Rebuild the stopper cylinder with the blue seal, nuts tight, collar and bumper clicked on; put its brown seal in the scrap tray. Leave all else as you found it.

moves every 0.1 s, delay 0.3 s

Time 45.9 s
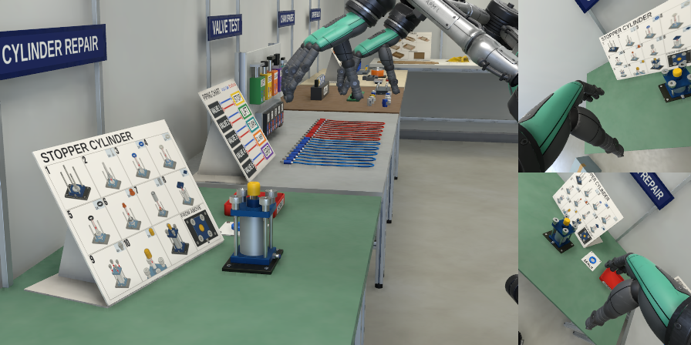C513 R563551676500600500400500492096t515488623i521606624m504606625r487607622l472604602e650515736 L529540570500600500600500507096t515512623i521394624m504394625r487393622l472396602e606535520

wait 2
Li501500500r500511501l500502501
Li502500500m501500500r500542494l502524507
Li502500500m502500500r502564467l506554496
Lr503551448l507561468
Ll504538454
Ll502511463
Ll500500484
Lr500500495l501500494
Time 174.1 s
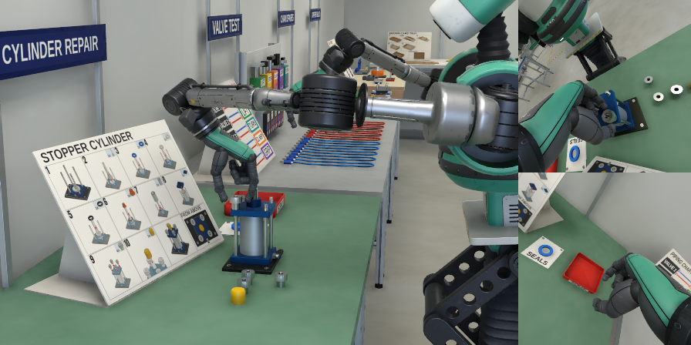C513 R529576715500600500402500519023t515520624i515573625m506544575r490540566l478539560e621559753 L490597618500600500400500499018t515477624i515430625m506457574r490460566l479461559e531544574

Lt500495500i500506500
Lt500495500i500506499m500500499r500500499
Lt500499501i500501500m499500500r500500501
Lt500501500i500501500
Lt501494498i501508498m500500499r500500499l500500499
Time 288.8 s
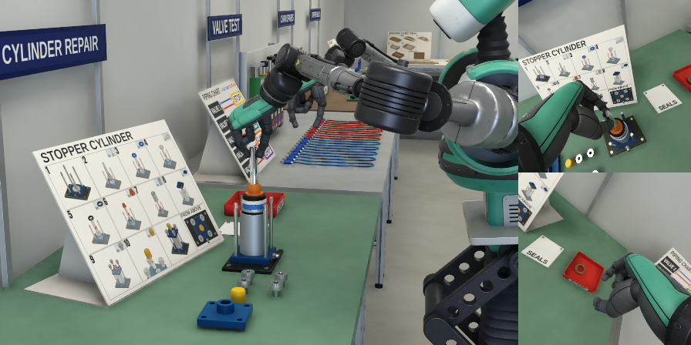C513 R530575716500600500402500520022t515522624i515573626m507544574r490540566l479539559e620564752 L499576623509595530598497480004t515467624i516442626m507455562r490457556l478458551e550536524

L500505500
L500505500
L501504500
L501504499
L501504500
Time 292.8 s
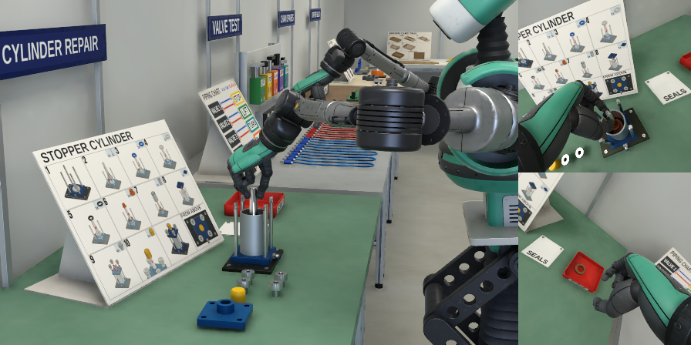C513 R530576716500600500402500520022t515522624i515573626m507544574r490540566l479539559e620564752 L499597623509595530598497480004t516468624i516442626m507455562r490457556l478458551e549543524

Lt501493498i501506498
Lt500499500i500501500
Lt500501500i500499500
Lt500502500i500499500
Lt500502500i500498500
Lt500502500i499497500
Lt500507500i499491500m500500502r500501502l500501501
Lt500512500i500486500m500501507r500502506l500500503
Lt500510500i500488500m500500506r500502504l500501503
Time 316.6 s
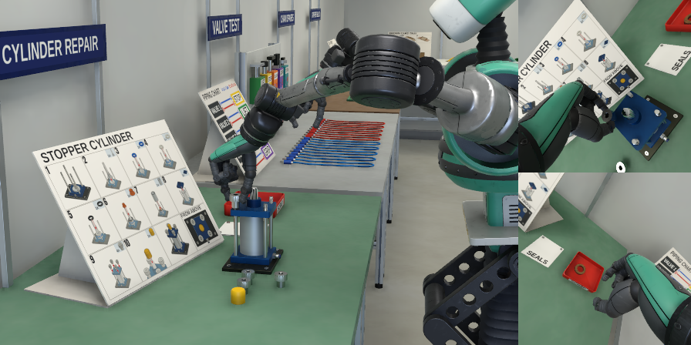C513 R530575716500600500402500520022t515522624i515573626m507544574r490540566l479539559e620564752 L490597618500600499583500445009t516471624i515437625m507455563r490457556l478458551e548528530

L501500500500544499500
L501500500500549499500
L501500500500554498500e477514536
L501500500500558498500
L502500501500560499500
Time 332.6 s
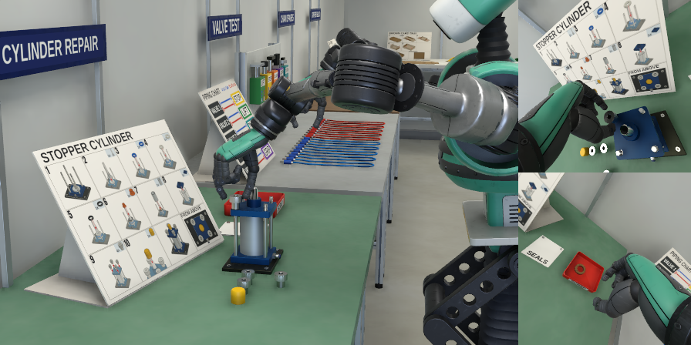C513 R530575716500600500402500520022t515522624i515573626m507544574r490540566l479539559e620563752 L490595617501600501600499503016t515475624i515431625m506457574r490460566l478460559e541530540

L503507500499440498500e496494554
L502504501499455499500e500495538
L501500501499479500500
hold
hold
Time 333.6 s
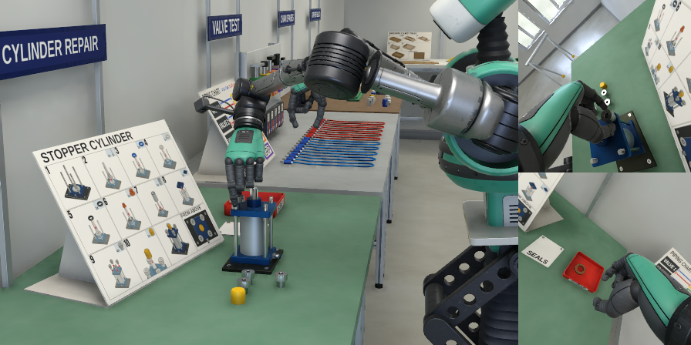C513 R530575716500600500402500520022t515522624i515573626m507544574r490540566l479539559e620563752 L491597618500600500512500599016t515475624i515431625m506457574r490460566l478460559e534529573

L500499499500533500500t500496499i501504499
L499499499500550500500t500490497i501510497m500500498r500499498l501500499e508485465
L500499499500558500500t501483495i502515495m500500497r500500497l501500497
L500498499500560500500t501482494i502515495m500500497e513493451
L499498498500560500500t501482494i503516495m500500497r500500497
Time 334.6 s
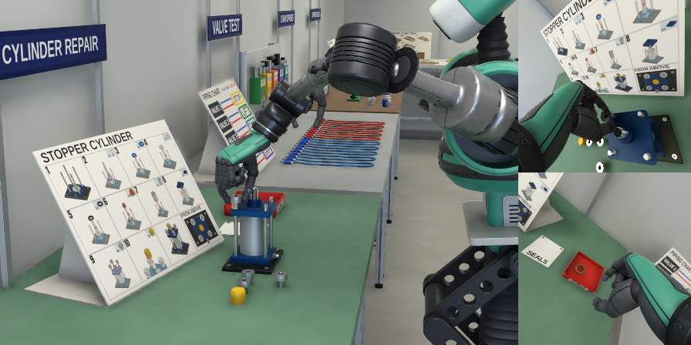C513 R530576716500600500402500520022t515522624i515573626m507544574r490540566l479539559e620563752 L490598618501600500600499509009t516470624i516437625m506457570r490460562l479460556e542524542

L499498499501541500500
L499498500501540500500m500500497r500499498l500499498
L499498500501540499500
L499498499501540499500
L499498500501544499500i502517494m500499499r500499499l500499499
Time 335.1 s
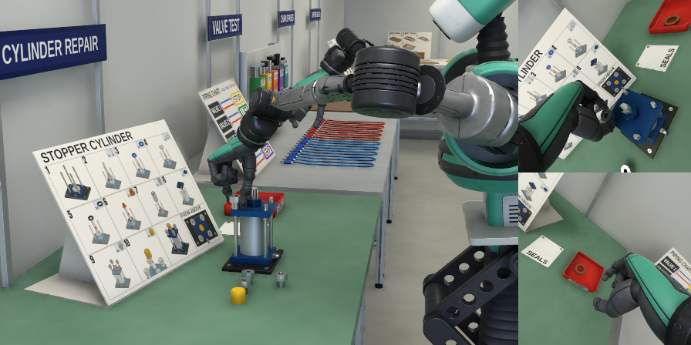C513 R530576716500600500402500520022t515522624i515573626m507544574r490540566l479539559e620563752 L490597618500600499569499427008t517470624i516436625m506456565r490459558l479460553e548532528

L500498500500549499500
L500498501500553499500e477513536
L500498501500557499500t499485495r500499499
L500498501500560499500e477508556
L500498501500561498500
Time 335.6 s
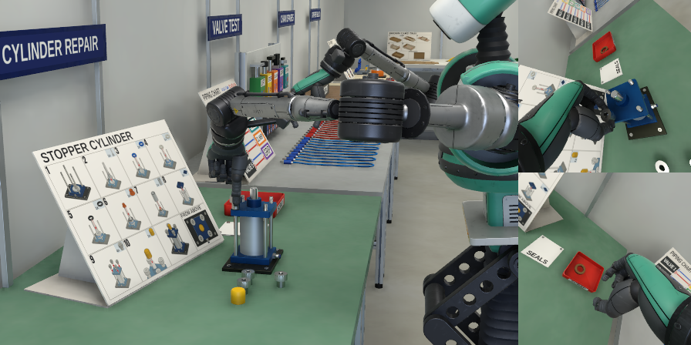C513 R530575716500600500402500520022t515522624i515573626m507544574r490540566l479539559e620563752 L490597618499600499505499400008t517469624i516435625m506456563r490458557l478458551e542543533

L500498501499560499500e486502566
L501498501499560499500
L501498501499547499500
L501498501499524499500e500497525
L501498501
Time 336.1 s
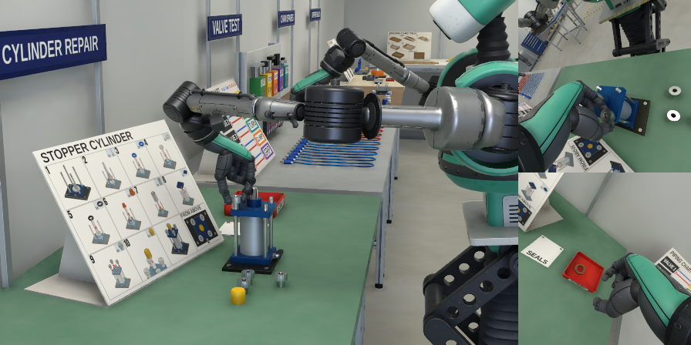C513 R530575716500600500402500520022t515522624i515573626m507544574r490540566l479539559e620563752 L490598618499600501415499448009t516469624i515435625m506456563r490457556l478458551e532547561

hold
hold
L501497501499493500500t499492498i501509498
L501496501499485500500t500499500i500500501
L500494500500470500500t500501500i500499500
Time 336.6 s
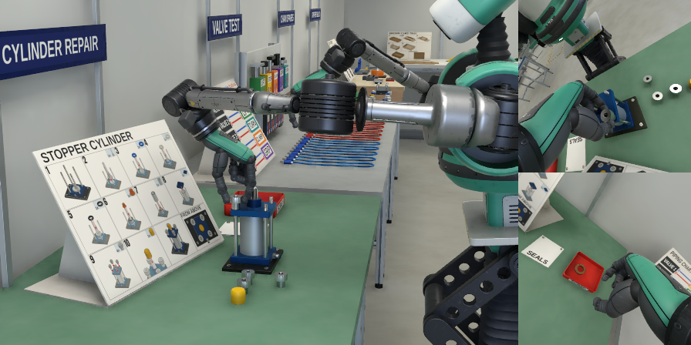C513 R530575716500600500402500520022t515522624i515573626m507544574r490540566l479539559e620563752 L490598618500600501400500500009t516469624i515436625m506456563r490457556l478458551e531546573

L500493500501455500500t500501500i500498500e503497456
L500495498501448500500t500502499i500498499e508494445
L501498498501447500500t501502500i500497500e512497443
L501499498501446500500t501502500i500499500
L500500499501446500500t500502500i500499500m500501505r500502503l500500502e521494448
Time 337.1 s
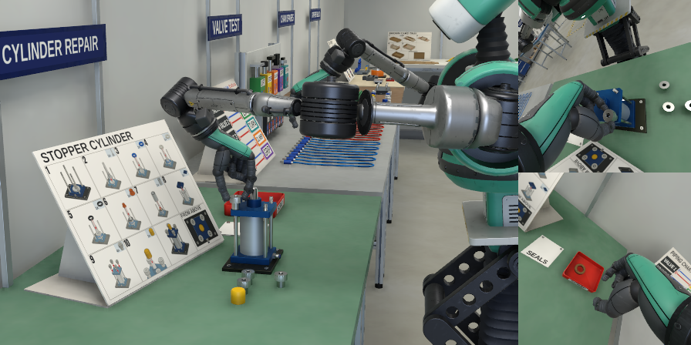C513 R530576716500600500402500520022t515522624i515573626m507544574r490540566l479539559e620563752 L490596618499600499409499459012t516472625i515434626m506456563r490457556l478458551e531546563

L500499499501447500500t499502500m500500506r500502506l501502505
L500500499501448500500m500500506r500500505l500502503
L500500499502451500500m500500502r500500503l501502505e520482472
Re500501500 L500500499501455501500m500500502r500500502l500500503
L501499499501457501500m500500502e513473492
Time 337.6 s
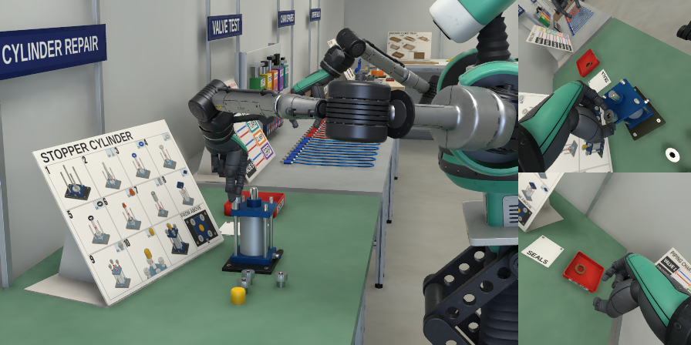C513 R530575716500600500402500520022t515522624i515573626m507544574r490540566l479539559e620563752 L490595618500600499484499401015t516474624i515431625m506456567r490459559l478458553e541542536

L501502500500459500500r500500502l500500502
L500500500500461501500m500500502r500500502e503485503
L500504500500458500500m500500502e495504505
L500505499500454500500m500500502r500500502l500501501e489508512
L499503499500464501500m500500502
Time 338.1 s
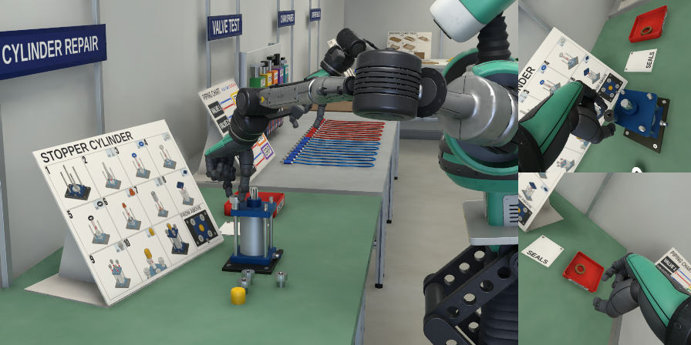C513 R530575716500600500402500520022t515522624i515573626m507544574r490540566l479539559e620563752 L490595618500600500562500422016t515475624i515431625m507456571r490459563l478460558e549531528

L499502500499483501500m500500502r500501501
Ll501500500
hold
L500500499500500500500
hold
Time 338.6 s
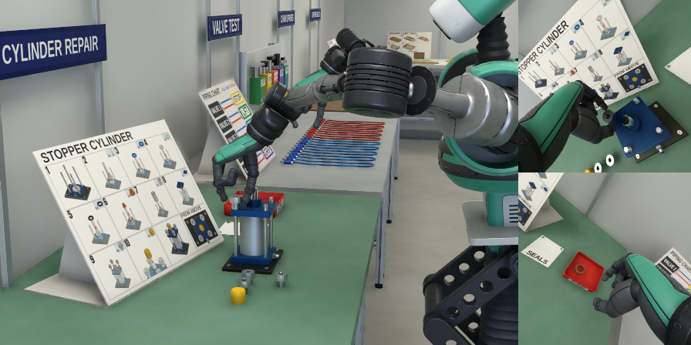C513 R530576716500600500402500520022t515522624i515573626m507544574r490540566l479539559e620564752 L490597617500600501596500473016t515475624i515431625m507457574r490459566l478461560e545532532

Lt500497500i500503500
L501500500500501500500t500495500i500505500
L501500500500503500500i500505500
L500500500500508500500t500501500i500505500
L500499500500515500500t500499500i500502500
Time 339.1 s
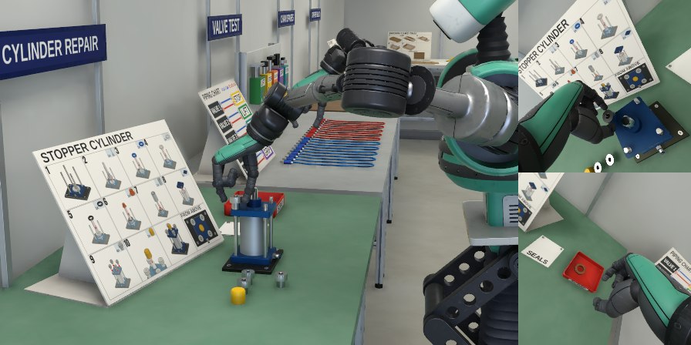C513 R530575716500600500402500520022t515522624i515573626m507544574r490540566l479539559e620564752 L490597617500600500596500473016t515475624i515431625m507457574r490460566l479461559e545532533

L500500500500527500500t500492498i501508498m500500499r500500499l500500499
L500500500500538500500t501485496i502514495m500500497r500500497l500500497
L500500500500542500500t501483495i503516494
L500500500500542500500m500500497r500500497l501500497
L501499501500542500500t501483495i503517494m500500497r500500497l501499498e495521501
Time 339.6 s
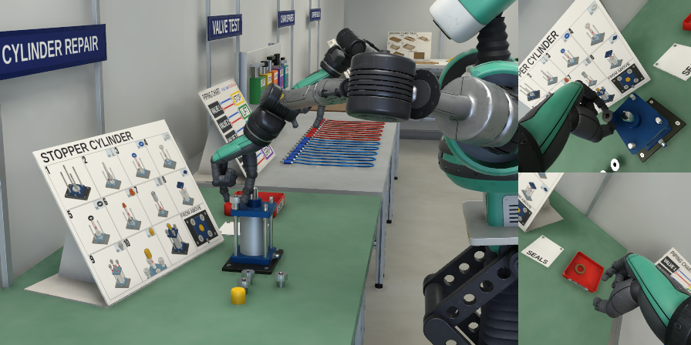C513 R530576716500600500402500520022t515522624i515573626m507544574r490540566l479539559e620564752 L490597618500600500587500451011t515472624i515436626m507456574r490460565l479461559e547534529

L501499501500545500500m500500497l501499498e490529507
L501500500501549499500m500500497r500500497l500500498
L501500500501552499500
L501500501500553500500m500500497r499499497l500500498e479509538
L501500501500553500500
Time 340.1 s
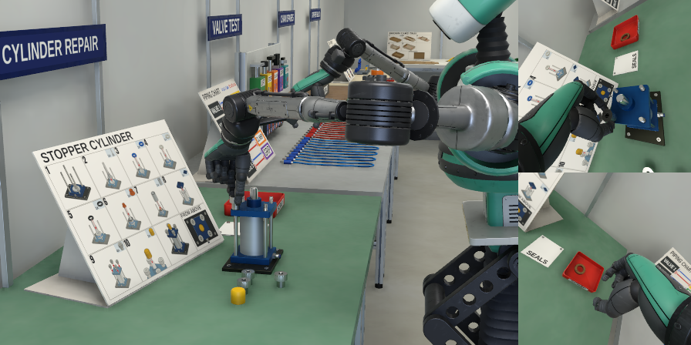C513 R530576716500600500402500520022t515522624i515573626m507544574r490540566l479539559e620564752 L490597618500600499535499406009t516470624i516437625m507456570r491460561l479460555e545544529

L502499500500553500500m500500497l500499498
L502500500500553500500e484497554
L501500500499553501500m500499498r500499499l500499499
L501499500499553501500
L501500500499549501500e496493549
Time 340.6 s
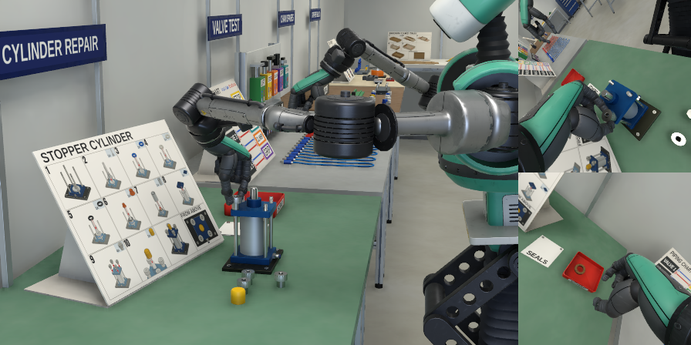C513 R530576716500600500402500520022t515522624i515573626m507544574r490540566l479539559e620563752 L490597618500600501436500423009t515470624i515436625m507456565r490460558l479460552e534550549

L501499499498531500500m500499499r500498499l500499499
L500499499498512501500
Lt499486496i502514496
L500499498t499488497i502513497
Lt499490497i502510497
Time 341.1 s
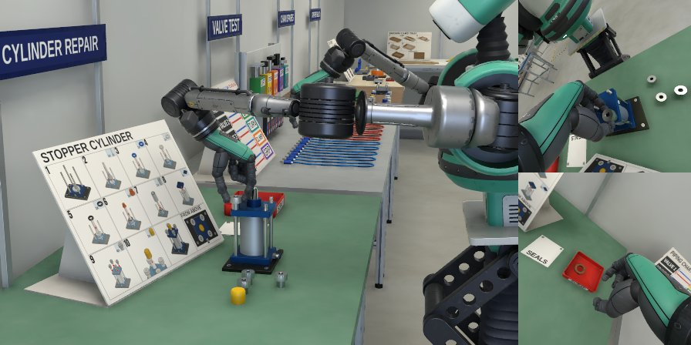C513 R530576716500600500402500520022t515522624i515573626m507544574r490540566l479539559e620564752 L490597619501600501400501497009t517470624i515437625m507455563r490458556l478459551e531547573

Lt500497499i500504499
Lt501500500i500500499
Lt501501500i500499500
Lt500502500i500499500
Lt500502500i500498500
Lt500504500i500496500m500500502r500501501l500501501
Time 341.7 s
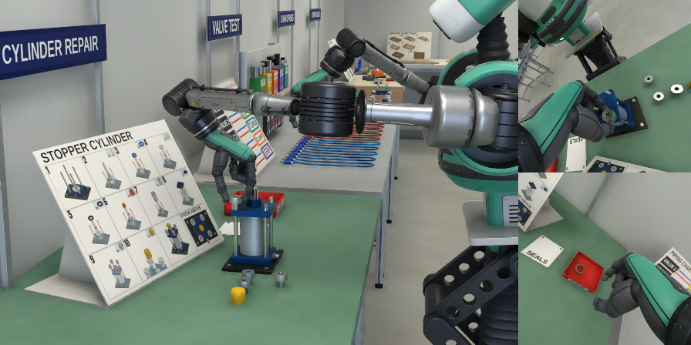C513 R530576716500600500402500520022t515522624i515573626m507544574r490540566l479539559e620564752 L490597618500600500400500499012t516472624i515435625m507454563r490457556l478458551e531547574

Lt499504500i500495500m500502506r500501502l501503503
Li500497500m500502507r500502506l500501504
Lm499502508r500501504l501502504
L500497500m499500506l501501506
L501485499m500500503r500502503l501501504e500486501
L501473498500497500500m500499502r500502503e502475499
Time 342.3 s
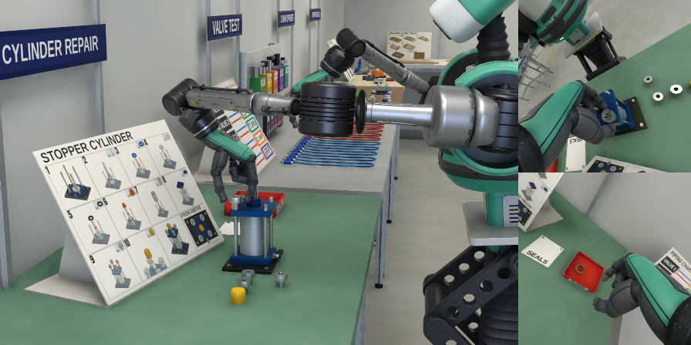C513 R530576716500600500402500520022t515522624i515573626m507544574r490540566l479539559e620564752 L490597618500600500400500499019t516476624i515430625m507456568r490458558l478460553e531547574

L501474490500483500500r500501503l500500501e503476480
L502483481500466500500r500500502l500500501e505484454
L503492473500453500500e510492433
L503497469501446500500r500499501e518497423
L504500469501443500500r500499501e527498422
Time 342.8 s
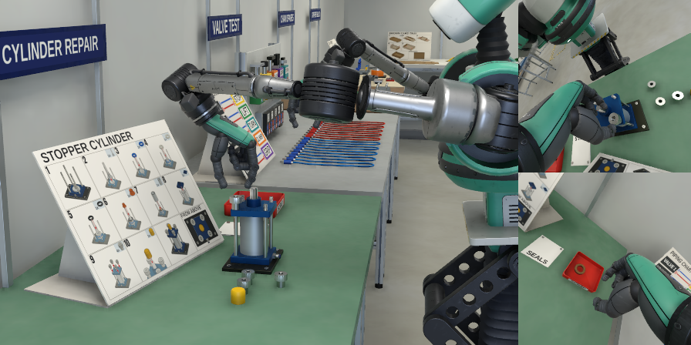C513 R530575716500600500402500520022t515522624i515573626m507544574r490540566l479539559e620564752 L490590618499600500400499495019t515477624i515429625m506457573r490461563l479461558e532539570

L505503470501443499500e536501428
L504508471501443500500e541503435
L504513471501443500500e545504443
L504519471501443500500
L504523472501444501500
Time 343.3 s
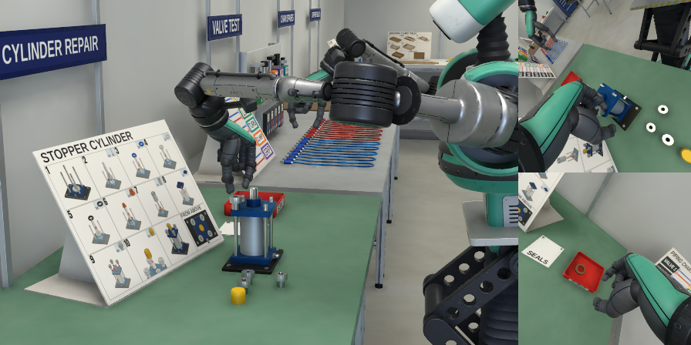C513 R530576716500600500402500520022t515522624i515573626m507544574r490540566l479539559e620564752 L492588602500600499452499412019t515477624i515429625m506456574r490460566l479461559e543537533

L503522475501448501500
L503520479501452501500
L503524482500453501500
Re500499500 L502531484499453501500e511518492
L500534488500459501500
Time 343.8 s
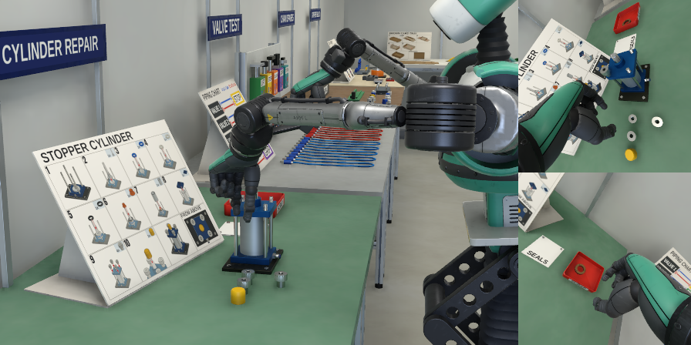C513 R530575716500600500402500520022t515522624i515573626m507544574r490540566l479539559e620564752 L494598587501600500550499413019t515477624i515429625m506456574r490460566l479461559e566542510

L499534494500468501500
L499525499499480501500
L500513500
L500503499499498500500
hold
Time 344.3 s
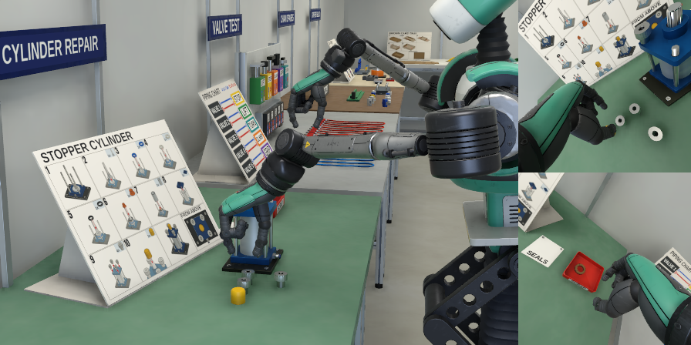C513 R530575716500600500402500520022t515522624i515573626m507544574r490540566l479539559e620564752 L496613580500600501596500472019t515477624i515429625m506456574r490460566l479461559e570549507

hold
L500509500t500502500i500498500
L500517500
L500518500
L500515500
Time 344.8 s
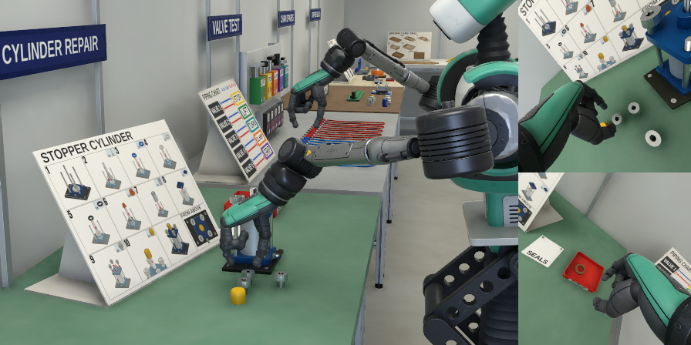C513 R530575716500600500402500520022t515522624i515573626m507544574r490540566l479539559e620563752 L495617580500600500598500480019t515477624i515429625m506456574r490460566l479461559e569549508

L500514500
L500513500
L500508500
hold
hold
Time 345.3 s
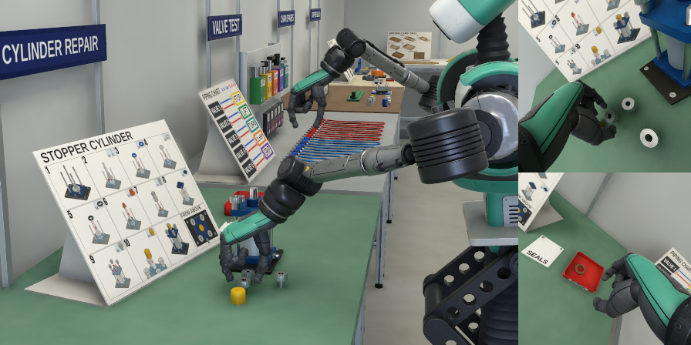C513 R530576716500600500402500520022t515522624i515573626m507544574r490540566l479539559e620564752 L495624580500600500598500480022t515479624i515427625m506456574r490460566l479461559e567550509

hold
Lt500494500i500506500
Lt499489500i500511500
Lt500498500i500502500
Lt501493499i501507499m500500499r500500499l500500499
Lt500499499i500504499m500501500r499500500l501500500
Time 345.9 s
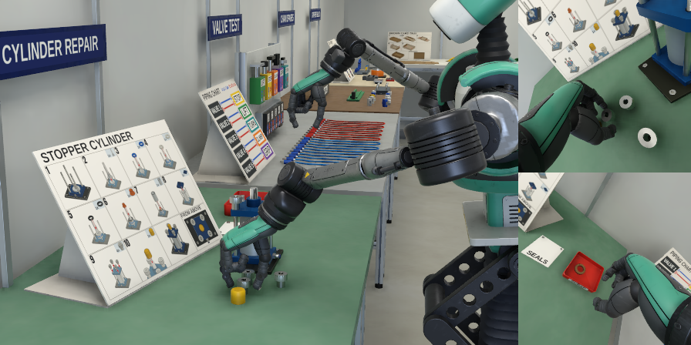C513 R530575716500600500402500520022t515522624i515573626m507544574r490540566l479539559e620563752 L495627580500600500598500480018t515476624i515430626m506456574r490460566l479461559e566551509

Lt500494499i500508499m500500499r500500499l500500499
Lt500490498i501511497m500500497r500500497l500500497
Lt501488497i502511497m500500497l501500497
Lt501488497i502511497m500500497r500500497
Lm500500497r500500497l501499498
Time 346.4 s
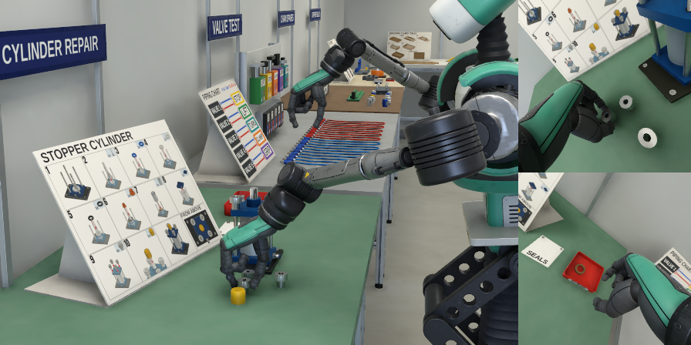C513 R530575716500600500402500520022t515522624i515573626m507544574r490540566l479539559e620564752 L495627580500600500598500480010t515472624i515436625m506456573r490460565l479461559e566551509

L500490500m500500497l500500498
L500474500500499500500m500500497r500500497l500500498
L500459501500495500500m500500497r500499497l500500498
L501450502500488500500
L504450510500479500500m500500497r500499498l500499498e487482508
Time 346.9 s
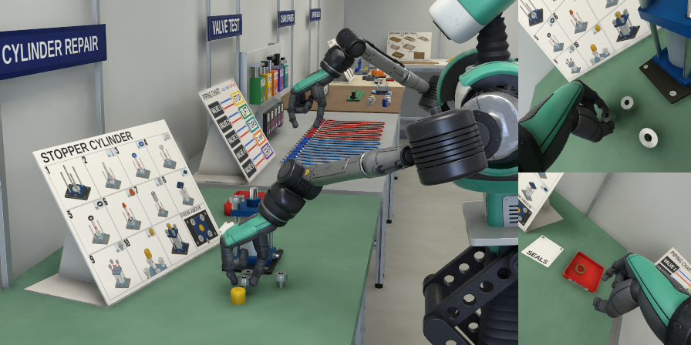C513 R530576716500600500402500520022t515522624i515573626m507544574r490540566l479539559e620564752 L495625580500600500598500480010t515471624i516437625m506456568r490460560l479461555e566551509

L507456524500469499500
L509461536500463499500m500499498r499499499l500499499
L511466543499460500500
L512470546499459500500
L514474548500458500500m500500499r500499499l500499499e459469575
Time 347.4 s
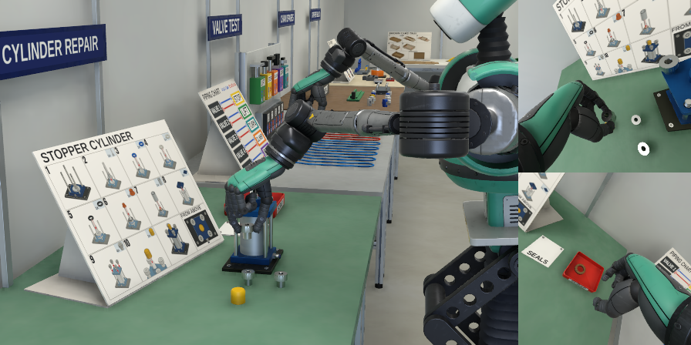C513 R530575716500600500402500520022t515522624i515573626m507544574r490540566l479539559e620563752 L497601586500600501599500517010t515471624i516437625m507456564r491459557l479460552e562543512

L515481550500457499500e471463581
L515490552499457499500e483462587
L515497552499458500500e494469585
L514500548500460500500e502479576
L510506535500470500500e503494554
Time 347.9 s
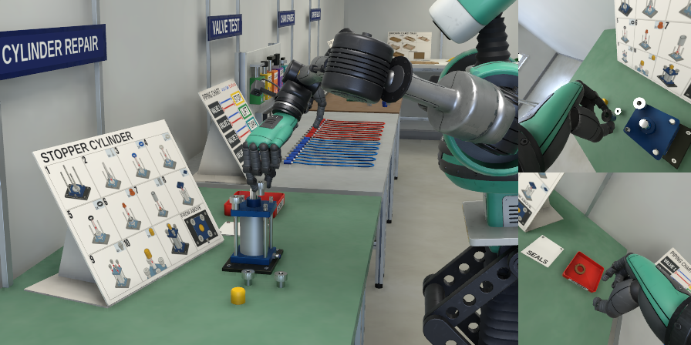C513 R530576716500600500402500520022t515522624i515573626m507544574r490540566l479539559e620564752 L503588608500600501566499576010t515471624i516437625m507455563r490458556l478459551e540527546

L505514519500485500500
L502517506
L500509500501499500500
hold
hold
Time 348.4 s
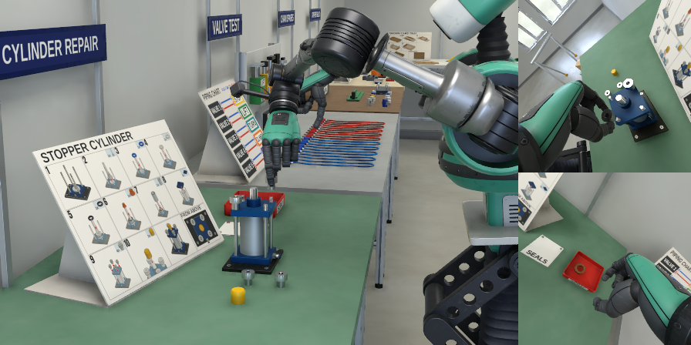C513 R530576717500600500402500520022t515522624i515573626m507544574r490540566l479539559e620563752 L509591630500600499512501599010t515471624i516437625m507455563r490458556l478458551e538520579

hold
L500500500
L500502499
L500504498500501500500
L500505499
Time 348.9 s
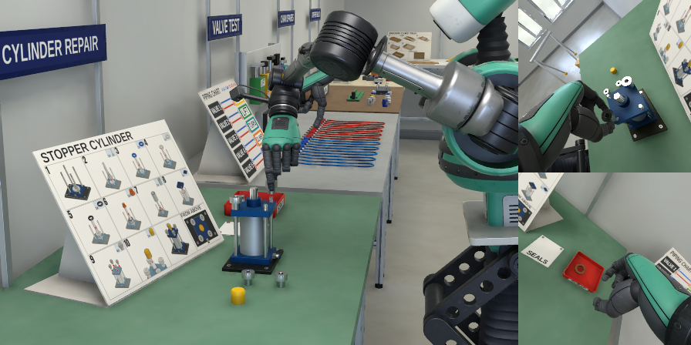C513 R530575716500600500402500520022t515522624i515573626m507544574r490540566l479539559e620563752 L509593630500600500511500599010t515471624i516437625m507455563r490458556l478458551e538521580

L500504500
L500504500
L500504500
L500504500
L500504500
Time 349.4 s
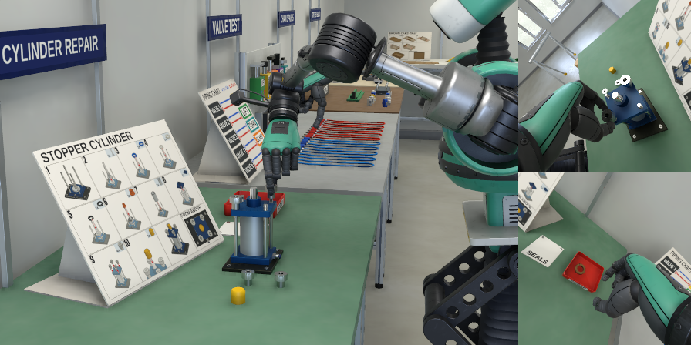C513 R530575716500600500402500520022t515522624i515573626m507544574r490540566l479539559e620563752 L509595629500600500512500599010t515471624i516437625m507455563r490458556l478458551e537522579

L500504500
L500503499
L500500500
hold
hold
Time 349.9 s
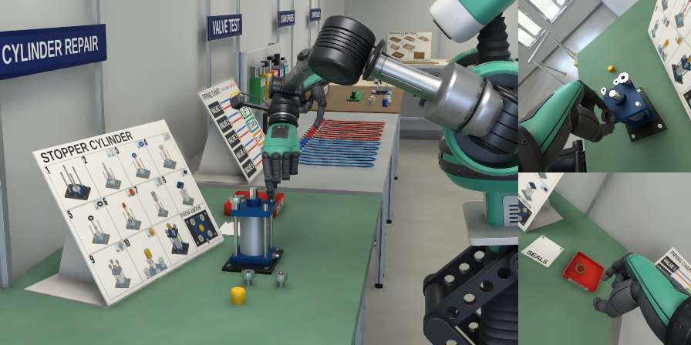C513 R530575716500600500402500520022t515522624i515573626m507544574r490540566l479539559e620563752 L508597629500600500512500599010t515471624i516437625m507455563r490458556l478458551e537523580

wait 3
L500500499
L500500499500501500500t503484496i502515495r500499500
L500500499500502500500t503483495i502516494
L500500499500507500500
L500500500500515500500
L499500500500532500500
L498500499500550500500e505486472
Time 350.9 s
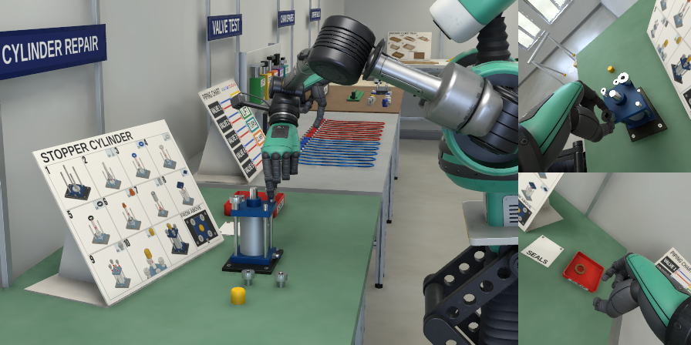C513 R530576716500600500402500520022t515522624i515573626m507544574r490540566l479539559e620563752 L509597629500600500514500599010t515471624i515437625m507455562r490457556l478458551e537523579

L498499499500558500500
L498499499500560500500e508490455
L498500500500560500500
L498499500500560500500e511503445
L498499500500560500500
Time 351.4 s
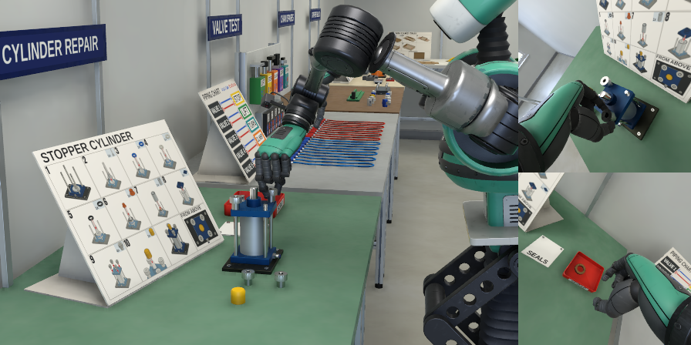C513 R530575716500600500402500520022t515522624i515573626m507544574r490540566l479539559e620563752 L508597629500600500565500576009t516471624i515437625m507455562r490457556l478458551e539518568

L499499500501559500500e515514448
L500499500501552500500t500483495
L500499500501545500500
L500499500501541500500e506513481
L500499501501539500500
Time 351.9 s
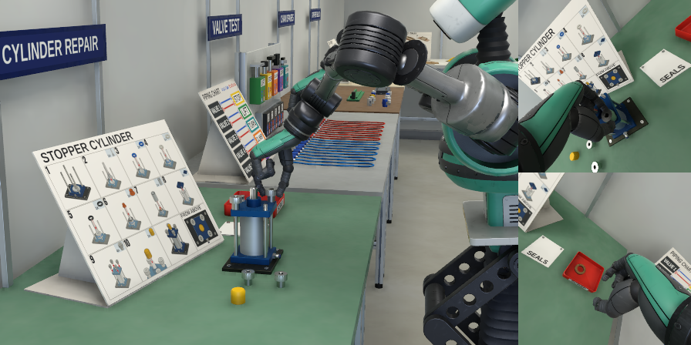C513 R530575716500600500402500520022t515522624i515573626m507544574r490540566l479539559e620563752 L508597629501600499594499465009t517471624i515437625m507455563r490457556l478458551e545521541

L500499501501538499500e496529489
L500499500501538499500
L500500500500541499500
L501499501500543500500t500485495i503518494
L502499501500547500500
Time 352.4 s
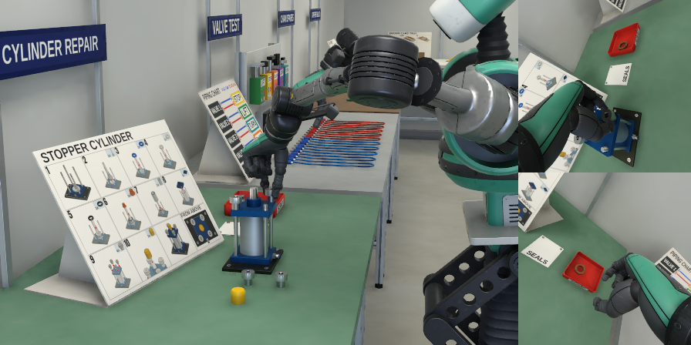C513 R530575716500600500402500520022t515522624i515573626m507544574r490540566l479539559e620563752 L508597629499600499548500412009t516470624i515437625m507455562r490457556l478458551e547530531

L502500500500553500500e480515532
L501499500500558499500
L501499501500560499500
L502499501499561500500e484505555
L502499500499561501500
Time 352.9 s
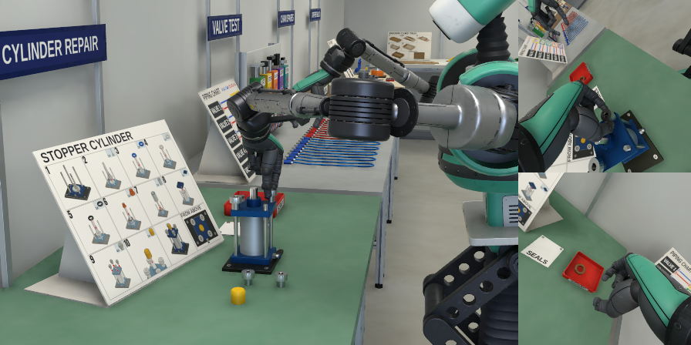C513 R530575716500600500402500520022t515522624i515573626m507544574r490540566l479539559e620563752 L508597630499600500461500408009t515470624i515436625m507455562r490457556l478458551e539542539

L501499500499553500500e495497547
L501499500499530500500
L500499499499510501500
L500499499
hold
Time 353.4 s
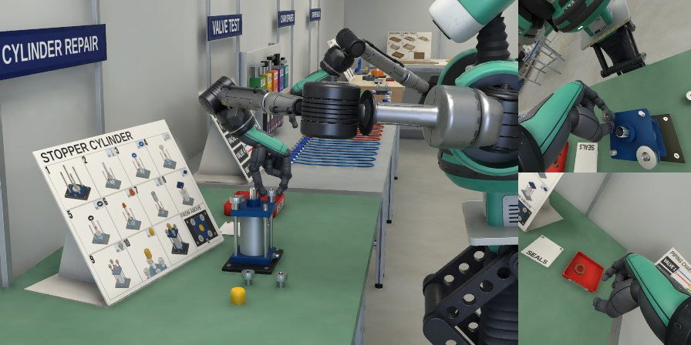C513 R530576716500600500402500520022t515522624i515573626m507544574r490540566l479539559e620563752 L508597630501600501400501491009t515471624i515437625m507455562r490457556l478458551e531545565

L500499499499498501500t500489497i502511497
L500498499499493501500t500497499i500503499
L500497499500482500500t500501500i500499500
L500496499501463500500t501502500i500499500e504500466
L500495499501447500500t501502500i500499500e508496452
